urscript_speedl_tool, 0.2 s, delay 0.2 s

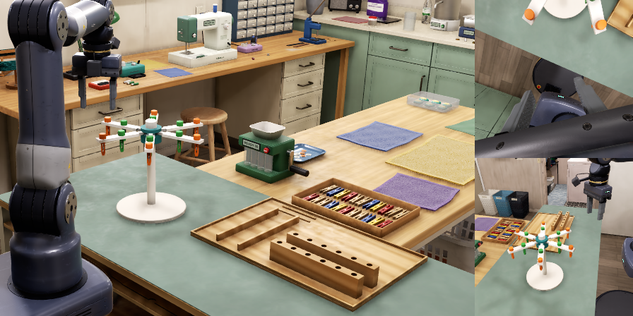R -322 499 1690, -1 100 -2, 100 1 -2, 60. Base. Camera 869, 1 35 94, 100 -4 0

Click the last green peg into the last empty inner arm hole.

halt
